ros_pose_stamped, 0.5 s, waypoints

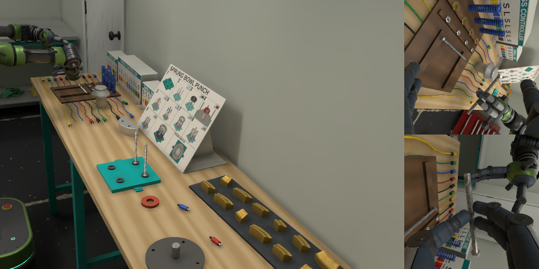R 483 59 146, 3 97 -22, -23 23 95, 2, tips 0 -10 145, 12 9 147, -12 9 146. L 493 196 166, 49 -62 -61, 43 -43 79, 126, tips 0 75 145, 12 -74 147, -12 -74 147. Base. Camera 108 -1867 783, 45 77 -44, 88 -47 9
right_pose: {position: {x: 0.4832, y: 0.0588, z: 0.1458}, orientation: {x: -0.078, y: 0.778, z: 0.617, w: 0.084}}
right_gripper: {position: 0.0021}
right_thumb: {thumb_x: 0.0000, thumb_y: -0.0099, thumb_z: 0.1446}
right_index: {index_x: 0.0115, index_y: 0.0093, index_z: 0.1465}
right_middle: {middle_x: -0.0115, middle_y: 0.0093, middle_z: 0.1464}
left_pose: {position: {x: 0.4932, y: 0.1956, z: 0.1662}, orientation: {x: 0.836, y: 0.325, z: 0.132, w: 0.422}}
left_gripper: {position: 0.1261}
left_thumb: {thumb_x: 0.0000, thumb_y: 0.0752, thumb_z: 0.1454}
left_index: {index_x: 0.0115, index_y: -0.0741, index_z: 0.1465}
left_middle: {middle_x: -0.0115, middle_y: -0.0741, middle_z: 0.1465}
base: {forward: 0.0000, left: 0.0000, turn_left: 0.000}

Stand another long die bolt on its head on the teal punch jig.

right_pose: {position: {x: 0.4694, y: 0.0472, z: 0.1612}, orientation: {x: 0.192, y: 0.669, z: 0.717, w: 0.036}}
right_gripper: {position: 0.0000}
right_thumb: {thumb_x: 0.0000, thumb_y: 0.0045, thumb_z: 0.1379}
right_index: {index_x: 0.0115, index_y: -0.0020, index_z: 0.1417}
right_middle: {middle_x: -0.0115, middle_y: -0.0022, middle_z: 0.1409}
left_pose: {position: {x: 0.4930, y: 0.1956, z: 0.1663}, orientation: {x: 0.836, y: 0.325, z: 0.132, w: 0.422}}
base: {forward: 0.0000, left: -0.0001, turn_left: 0.000}
